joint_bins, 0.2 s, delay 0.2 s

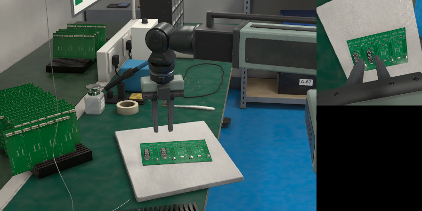R joints -77 81 -3 -88 61, 197 590 102, 6 1 -100, 28 -96 0, 28. Torso joints 608. Camera -1114 341 694, 91 18 -37, 19 -98 -2

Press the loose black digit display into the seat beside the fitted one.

128 128 128 128 128 65 127
